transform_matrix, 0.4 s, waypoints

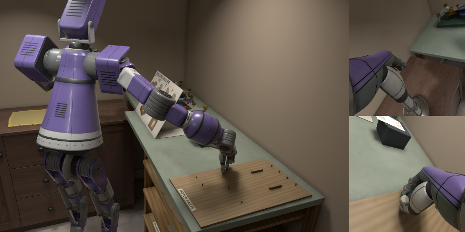R -1 -687 27, 1 -1 -100, 98 -18 1, 15, tips 15 30 124, 24 59 126, 7 59 125, -10 40 59. L 495 175 246, 0 0 -100, -100 0 0, 96, tips 15 12 123, 21 -106 124, 4 -106 125, -13 -107 122. Base. Camera -1098 -694 725, 90 20 -39, 23 -97 4
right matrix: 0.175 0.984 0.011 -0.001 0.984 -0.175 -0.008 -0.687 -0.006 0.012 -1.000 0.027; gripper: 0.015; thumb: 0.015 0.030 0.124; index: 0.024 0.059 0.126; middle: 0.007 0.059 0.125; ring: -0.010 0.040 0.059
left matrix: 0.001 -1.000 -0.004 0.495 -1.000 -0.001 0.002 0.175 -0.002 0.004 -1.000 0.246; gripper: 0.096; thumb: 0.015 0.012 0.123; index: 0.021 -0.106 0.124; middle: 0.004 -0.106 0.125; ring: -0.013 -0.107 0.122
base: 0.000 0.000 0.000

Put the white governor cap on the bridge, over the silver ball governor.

right matrix: 0.046 0.999 0.011 0.030 0.999 -0.046 -0.007 -0.681 -0.006 0.011 -1.000 0.068; gripper: 0.000; thumb: 0.017 0.043 0.120; index: 0.022 0.051 0.124; middle: 0.006 0.053 0.123; ring: -0.010 0.042 0.056
left matrix: 0.001 -1.000 -0.004 0.496 -1.000 -0.001 0.002 0.175 -0.002 0.004 -1.000 0.246
